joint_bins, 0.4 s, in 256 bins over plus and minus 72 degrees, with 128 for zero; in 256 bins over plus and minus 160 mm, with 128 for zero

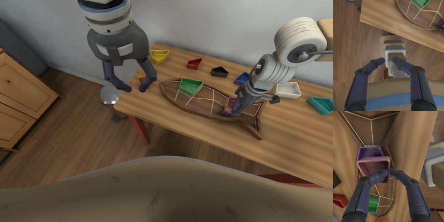R joints 97 40 -113 117 -72 -7 9, 338 -280 960, 4 -2 -100, -91 40 -4, 0, tips 0 -6 145, 0 8 146. L joints 126 7 -86 111 -83 36 -72, 274 74 1194, 0 0 -100, 0 -100 0, 16, tips 0 17 146, 0 -16 147. Torso joints 603. Base. Head 0 63. Camera 80 -2 1452, 45 0 -89, 0 -100 0

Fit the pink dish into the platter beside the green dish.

128 101 129 105 133 137 72 0 128 128 128 128 128 128 128 128 128 128 128 128 128 33 128 128 128 128 128 128 127 128 128 128 128 128
